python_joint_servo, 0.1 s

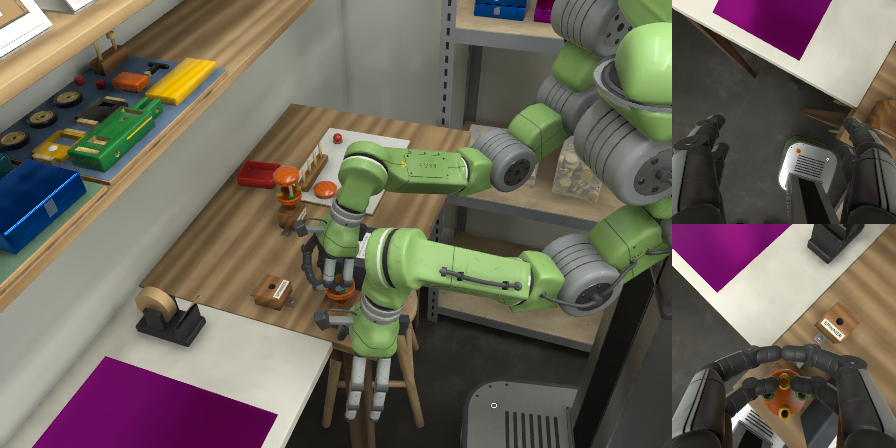R joints -37 4 47 63 143 109 -123, 539 136 122, 35 23 -91, 56 -83 1, 0, tips 18 -8 130, 18 5 130, -18 13 130, -18 -13 130. L joints 24 -41 84 77 133 133 -147, 431 343 150, 25 7 -97, 26 -96 0, 126, tips 18 74 147, 18 -74 147, -18 -74 147, -18 74 147. Torso joints 793. Base. Camera 304 907 979, 18 -73 -66, -98 -18 -7
right.servo_j([-0.640, 0.078, 0.826, 1.097, 2.504, 1.902, -2.139])
right.gripper.move(0.000)
right.move_thumb(0.018, -0.008, 0.130)
right.move_index(0.018, 0.005, 0.130)
right.move_middle(-0.018, 0.013, 0.130)
right.move_ring(-0.018, -0.013, 0.130)
left.servo_j([0.418, -0.714, 1.463, 1.343, 2.328, 2.318, -2.560])
left.gripper.move(0.126)
left.move_thumb(0.018, 0.074, 0.147)
left.move_index(0.018, -0.074, 0.147)
left.move_middle(-0.018, -0.074, 0.147)
left.move_ring(-0.018, 0.074, 0.147)
torso.move(0.793)
base.move(0.000, 0.000, 0.000)

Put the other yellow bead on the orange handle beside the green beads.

right.servo_j([-0.639, 0.080, 0.812, 1.094, 2.514, 1.882, -2.130])
right.move_thumb(0.018, -0.007, 0.130)
right.move_index(0.018, 0.002, 0.128)
right.move_middle(-0.018, 0.011, 0.129)
right.move_ring(-0.018, -0.011, 0.129)
